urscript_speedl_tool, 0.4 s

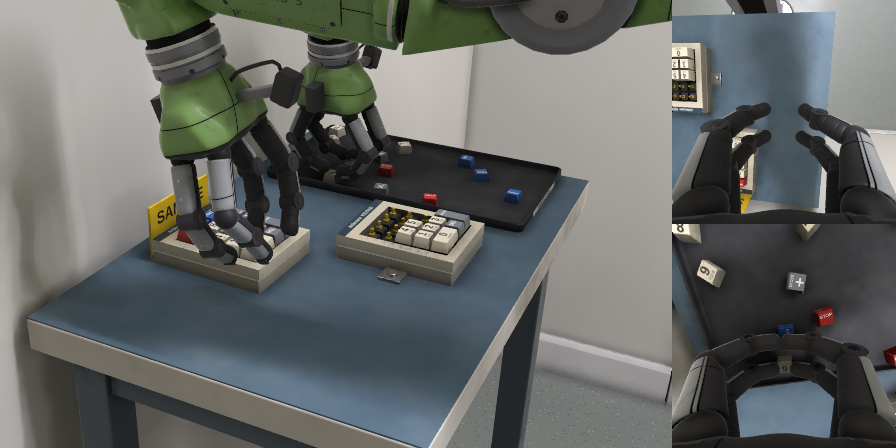R 17 440 1044, 8 99 12, 83 0 -55, 0, tips 18 -10 128, 18 5 126, -18 14 131, -18 -13 131. L -59 351 685, 32 95 -4, -42 11 -90, 30, tips 18 23 146, 18 -23 147, -18 -23 147, -18 23 147. Base. Camera 452, 1 44 90, 100 -2 0

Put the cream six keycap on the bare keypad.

speedl(in_tool([-0.001, 0.013, -0.040, -0.02, 0.00, 0.09]), a=5) # right
rq_move(255) # right
set_thumb([0.000, 0.000, 0.000]) # right
set_index([0.000, 0.000, 0.000]) # right
set_middle([0.000, 0.000, 0.000]) # right
set_ring([0.000, 0.000, 0.000]) # right
speedl(in_tool([0.000, 0.000, 0.000, 0.00, 0.00, 0.00]), a=5) # left
rq_move(195) # left
set_thumb([0.000, 0.000, 0.000]) # left
set_index([0.000, 0.000, 0.000]) # left
set_middle([0.000, 0.000, 0.000]) # left
set_ring([0.000, 0.000, 0.000]) # left
set_base([0.000, 0.000, 0.000])
